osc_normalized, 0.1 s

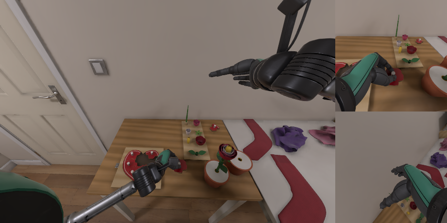R 517 -64 457, 63 68 -39, 71 -70 -6, 96, tips 15 -12 123, 21 106 124, 4 106 125, -13 107 122, -28 104 102. L 377 51 75, 26 -58 -77, -91 -41 0, 2, tips 15 -35 125, 16 -59 126, 7 -44 66, -10 -41 59, -22 -41 54. Camera 112 23 581, 76 21 -61, 26 -97 -2

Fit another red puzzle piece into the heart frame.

[0.000, 0.000, 0.000, 0.000, 0.000, 0.000, -1.00, 0.000, 0.000, 0.000, 0.000, 0.000, 0.000, 0.000, 0.000, 0.000, 0.000, 0.000, 0.000, 0.000, 0.000, 0.000, 0.007, 0.061, -0.004, -0.011, -0.005, -0.100, 1.00, 0.000, 0.000, 0.000, 0.000, 0.000, 0.000, 0.000, 0.000, 0.000, 0.000, 0.000, 0.000, 0.000, 0.000, 0.000]
